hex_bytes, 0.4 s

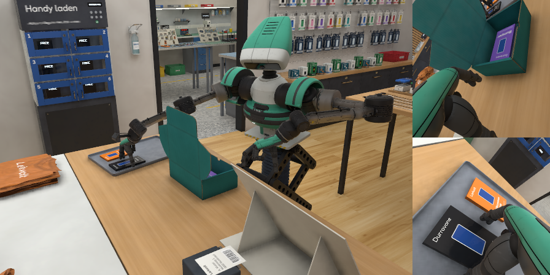R -392 683 1517, -3 100 2, -63 -3 78, 96, tips 15 -11 123, 24 103 125, 6 104 125, -10 40 66, -22 39 60. L 190 557 1166, -15 98 -10, 95 12 -29, 96, tips 15 12 123, 23 -106 124, 6 -106 125, -10 -40 66, -21 -39 60. Base. Camera 706, -1 35 94, 100 2 0

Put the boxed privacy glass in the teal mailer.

7FE7FD852800800800000800800800800800800800800800800800800800800800800800800800800800000800800800800800800800800800800800800800800800800800800
